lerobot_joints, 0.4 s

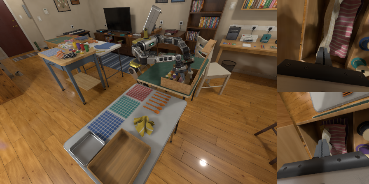R joints 90 38 -88 77 -107 71 -52, 625 -223 111, 44 2 -90, -90 -4 -44, 2. L joints 91 1 -91 57 74 -68 -30, 618 -52 108, 44 -15 -89, -90 -5 -44, 2. Torso joints 293. Base. Camera 899 -1179 728, -52 57 -63, 78 63 -7
{"right_j1.pos": 90.2, "right_j2.pos": 38.2, "right_j3.pos": -87.9, "right_j4.pos": 77.0, "right_j5.pos": -106.6, "right_j6.pos": 71.3, "right_j7.pos": -51.5, "right_grip.pos": 2, "left_j1.pos": 91.2, "left_j2.pos": 0.9, "left_j3.pos": -90.9, "left_j4.pos": 56.7, "left_j5.pos": 74.1, "left_j6.pos": -68.1, "left_j7.pos": -30.1, "left_grip.pos": 2, "t1.pos": 292.6, "forward.pos": 0.0, "left.pos": 0.0, "turn_left.pos": 0.0}

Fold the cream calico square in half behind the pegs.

{"right_j1.pos": 89.4, "right_j2.pos": 38.0, "right_j3.pos": -88.1, "right_j4.pos": 76.6, "right_j5.pos": -104.5, "right_j6.pos": 73.4, "right_j7.pos": -52.3, "right_grip.pos": 5, "left_j1.pos": 90.1, "left_j2.pos": 0.4, "left_j3.pos": -90.2, "left_j4.pos": 56.2, "left_j5.pos": 76.2, "left_j6.pos": -70.5, "left_j7.pos": -30.3, "left_grip.pos": 4, "t1.pos": 292.6, "forward.pos": 0.0, "left.pos": 0.0, "turn_left.pos": 0.0}
